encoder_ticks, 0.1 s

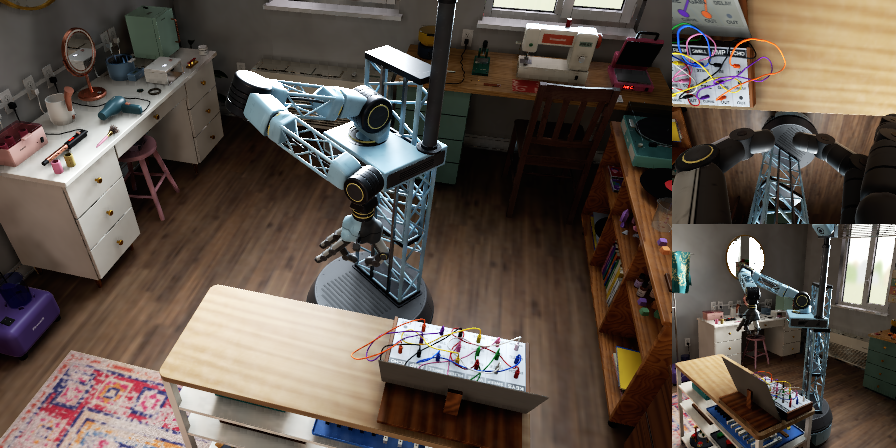R joints 5 67 83 115 108 -75 -22, 443 443 323, 0 0 -100, 61 -79 0, 20, tips 0 -23 158, 30 122 159, 0 21 160, -30 125 156. Torso joints 619. Base. Camera 1189 1318 1410, -46 -62 -63, -80 60 0
2108,2811,2994,3355,3282,1199,1797,20,0,-23,158,30,122,159,0,21,160,-30,125,156,619,0,0,2048

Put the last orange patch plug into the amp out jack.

done
